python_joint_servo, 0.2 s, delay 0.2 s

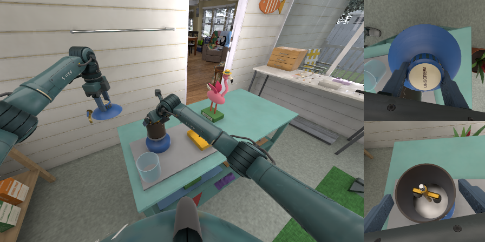R joints 60 -7 -55 64 -143 64 11, 602 156 216, 49 48 -73, 70 -71 1, 110. L joints 85 38 -63 51 -109 106 107, 594 378 299, 0 1 -100, 99 13 0, 52. Torso joints 466. Base. Camera 115 3 604, 77 2 -63, 3 -100 0
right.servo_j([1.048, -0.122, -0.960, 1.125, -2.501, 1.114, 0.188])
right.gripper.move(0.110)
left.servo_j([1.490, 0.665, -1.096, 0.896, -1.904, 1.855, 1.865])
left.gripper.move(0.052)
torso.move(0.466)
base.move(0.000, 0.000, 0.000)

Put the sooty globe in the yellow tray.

right.servo_j([1.069, -0.169, -1.035, 0.948, -2.456, 0.969, 0.164])
left.servo_j([1.489, 0.666, -1.096, 0.899, -1.904, 1.856, 1.867])
left.gripper.move(0.042)
